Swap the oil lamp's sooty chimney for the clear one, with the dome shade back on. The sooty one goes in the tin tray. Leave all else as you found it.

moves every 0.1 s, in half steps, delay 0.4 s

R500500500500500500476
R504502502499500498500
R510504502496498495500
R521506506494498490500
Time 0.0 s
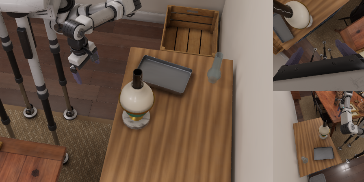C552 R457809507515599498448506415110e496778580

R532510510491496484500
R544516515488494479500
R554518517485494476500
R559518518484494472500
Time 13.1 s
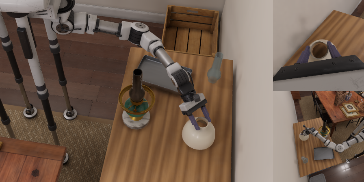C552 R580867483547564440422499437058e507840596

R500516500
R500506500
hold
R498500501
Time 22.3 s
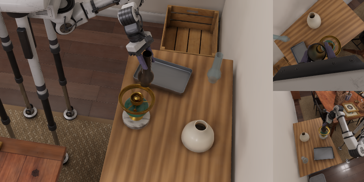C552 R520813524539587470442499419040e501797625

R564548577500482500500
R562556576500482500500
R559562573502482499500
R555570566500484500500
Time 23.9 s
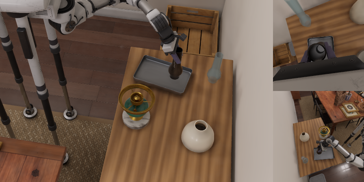C552 R557856570547587487475499403040e488825655

R496536501
R498526501
hold
hold
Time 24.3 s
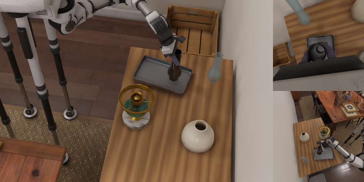C552 R557861570547587487475499403040e487827656

R500508500501500502500
hold
R501508502501500502490
R501504502
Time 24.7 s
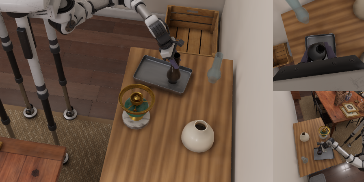C552 R556865570547587487475499403040e486830656

R501502502501500502534
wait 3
R500500500
hold
hold
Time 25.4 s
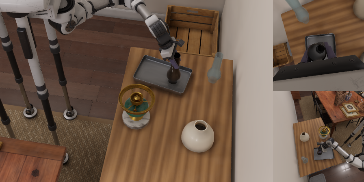C552 R556865570547587487475499403040e486830656

hold
hold
hold
R501490502
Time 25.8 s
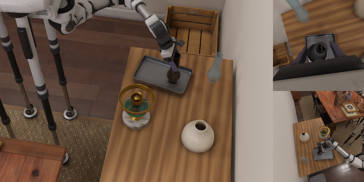C552 R556866570547588487475499403074e486830656

R506478500500498497500
R517462501500494497500
R533452501499492496500
R557450502499492496500
R578454505499492496500
R590464508499492493500
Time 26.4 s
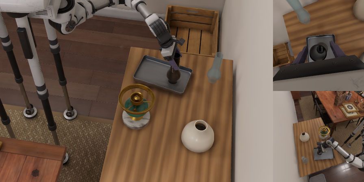C552 R557862570548587488476500403074e486828656

R595472507499490493500
R597478507499490493500
R596480505499492493500
R583484506499492496500
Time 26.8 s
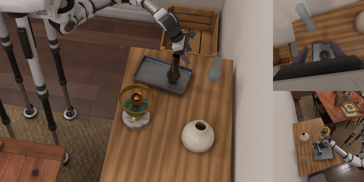C552 R571852572551585491483500402074e491822651

R566486504499494496500
R545490504
R528494502500498497500
R514498501
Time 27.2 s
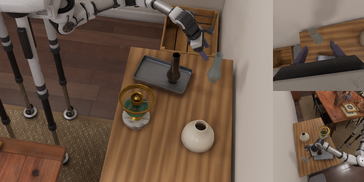C552 R592847573555583494489500401074e497819641

R506500500
R503500500
hold
hold
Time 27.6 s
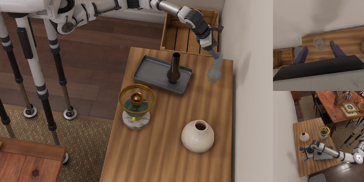C552 R600845574556582495492499400074e500817635

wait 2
R506512500
R511528501
R518548500500500497500
R524560501
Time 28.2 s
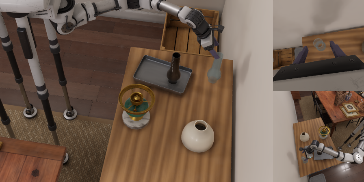C552 R601845574557582495492500400074e501817634

R524564501
R521560500
R516546500
R512530498
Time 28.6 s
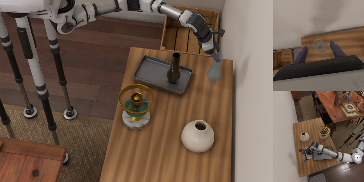C552 R604853574558582495492500400074e501820633

R504514499
hold
R500500500
R500500500500498500460
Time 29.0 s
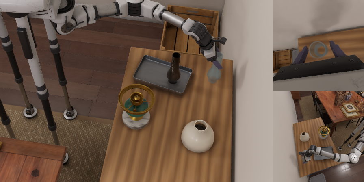C552 R608865574558582495492500400074e502826631

R500500500500498500460
R500500500500500500460
R500500500500500500460
R500500500500500500474
hold
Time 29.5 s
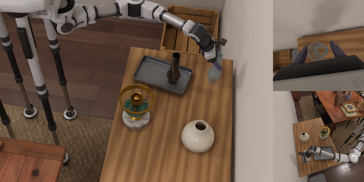C552 R608866574558582496492500400074e502827630

hold
hold
hold
hold
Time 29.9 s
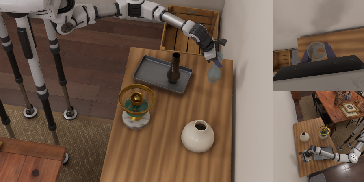C552 R608866574558582496493500400040e502827630

R500488500e500504497
R499472498e500496497
R489450493500502500500e501478502
R474432485500506500500e497466513
R457422474500510500500e494466518
R441422461500512500500e493466516
R429428453500514500500
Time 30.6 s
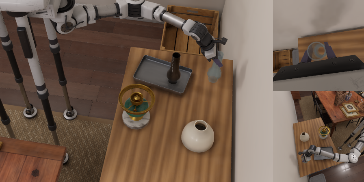C552 R608863574558582496493500400040e502826630

R422438451500516500500
R419440450500518500500
R418446449501518502500
R415450446500516503500
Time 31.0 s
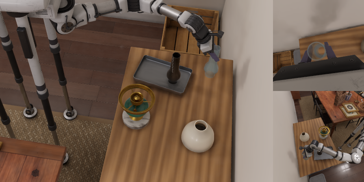C552 R600847568558581492486500401040e501819633

R413454443498518501500
R413456443500518500500
R411458444500518500500
R410458443500518500500
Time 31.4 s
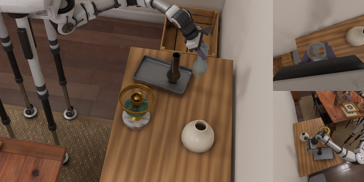C552 R582834557556581485474500404040e499813636

R411460444498518501500
R410462443500520500500
R410464443500520500500e508480472
R409468441501518502500e511482467
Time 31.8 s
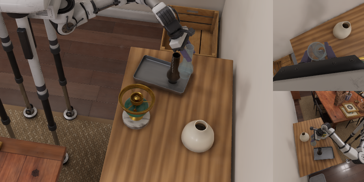C552 R563824545554581478461500408040e499808636

R409470441498518501500
R409476441500520500500
R407482442500520500500
R410494443500518500500
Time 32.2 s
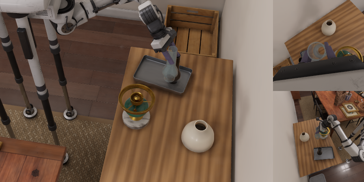C552 R544816532550581470449500414040e499803632

R418512449498516501500
R439532462498514501500
R462546477
R484542490500504500500
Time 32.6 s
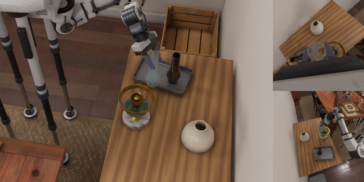C552 R523810519545581463437500422040e501798624

R495532497
R500516500
hold
R501500502
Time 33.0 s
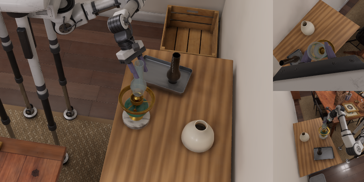C552 R510817511541581459430499429040e503799618

hold
hold
R498506501
R498514501e503514500
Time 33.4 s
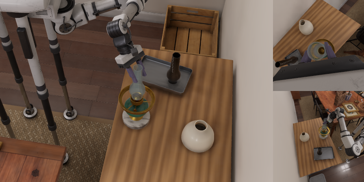C552 R509821510541581458429500429040e504801619

R500518503
R498518501
R498516501
R500518500
R500518500
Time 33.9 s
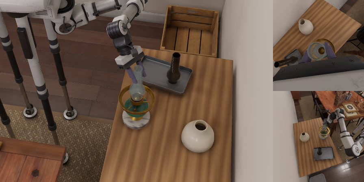C552 R509823510541581458429500429040e504802619

R500516500
R500508500
R500508500501500502500
hold
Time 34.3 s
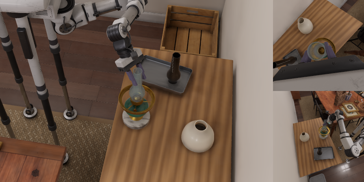C552 R509827511541581459429500429040e504804620

hold
R500508500501500502534
hold
hold
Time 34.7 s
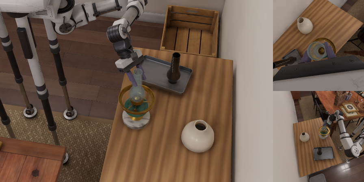C552 R509828511541581458429500429040e504805620

hold
hold
hold
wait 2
R500486500499500498512
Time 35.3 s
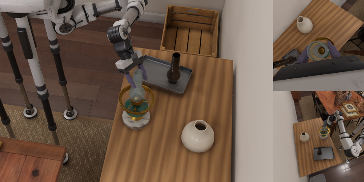C552 R509829511541582459429500429065e504805620

R500470500
R504448499497502497500
R509430498497502497500
R523420496495502497500
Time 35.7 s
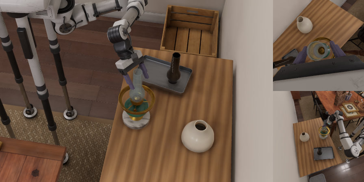C552 R509829511541582459429499429074e504805620

R536424493493504495500
R555452493492504494500
R569488492492504494500
R582522489492504494500e509544508
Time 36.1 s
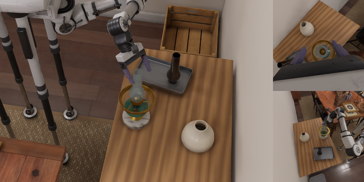C552 R511816510542580457428500430086e503800619

R586548488494504492500e511556507
R585566489495504494500
R582572489495502494500
R578576490493502495500
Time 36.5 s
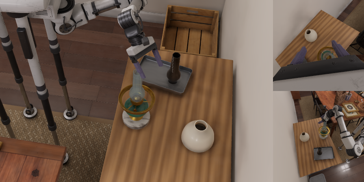C552 R524808509544575451426499432086e503800620

R575580489495502497500
R572582486496502495500
R570584483495502494500
R566586479493502495500
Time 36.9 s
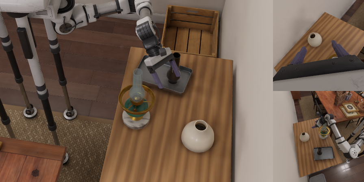C552 R542823506546571447425499434086e505812621

R560586478495504497500
R549580477496502495500
R536570478496502495500
R520550483
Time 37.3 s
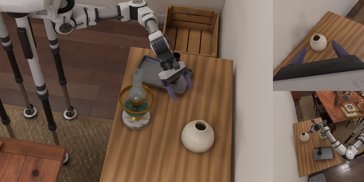C552 R558841503547568444423499436086e506824620

R511530491499500498500
R506514495
hold
R499502498
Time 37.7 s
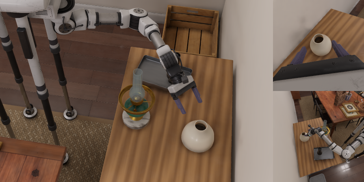C552 R567857498547565441422499437086e506834616

hold
hold
R502500499
hold
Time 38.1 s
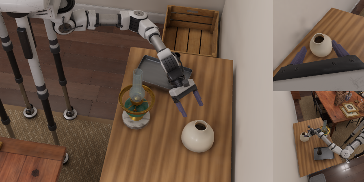C552 R569860498548565441422500437086e506837615

R500500500
hold
hold
R506508492
R516518481
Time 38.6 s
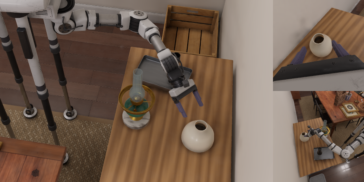C552 R569860497548565441422500437086e506837614

R527532467
R535542458499500498500
R535546455
R532542460
R524532469
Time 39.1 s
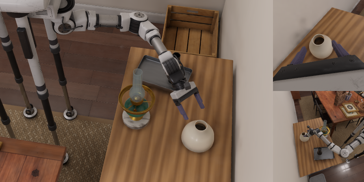C552 R571863495548565441422500437086e506837612

R517522480
R509512489
hold
hold
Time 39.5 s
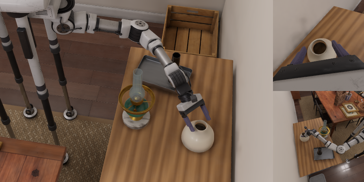C552 R578872485548564440422500437086e507840601

R498498501500500500460
R500500500500500500460
R501500502500500500460
R500500500500500500462
hold
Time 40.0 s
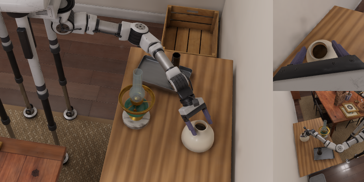C552 R580874483548564440422500437086e507841597

hold
hold
hold
hold
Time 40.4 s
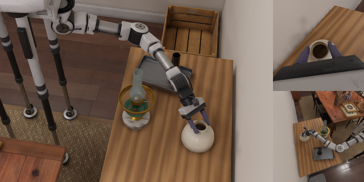C552 R580874484548564440422500437058e507841597

hold
R500486500
R500470500
R500444500
R498424501
R496404501
R496394501
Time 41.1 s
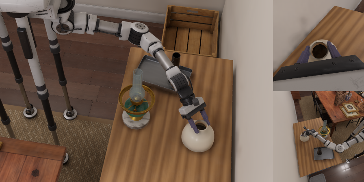C552 R580873484548564440422500437058e507841597

R494388502
R494388502500498500500
R491388502
R488390505500498500500
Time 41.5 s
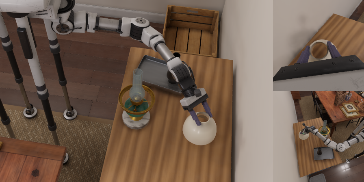C552 R580855484548564440422500437058e508833597

R487390506
R484390506499496498500
R480392507499496498500
R476392509500494500500
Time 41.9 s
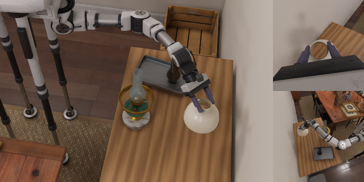C552 R578831484548565441423500437058e509820596

R473394512500494500500
R465396514500494500500
R456402519499490498500
R446408522499488498500
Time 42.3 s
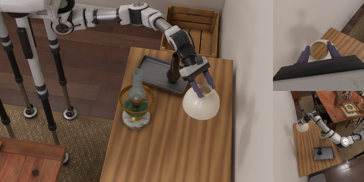C552 R574807486550564442424500434058e507807594

R432424528500486500500e483454517
R418442533500482500500e485462526
R409472538500480500500e493482529
R403496540500480500500e499498530
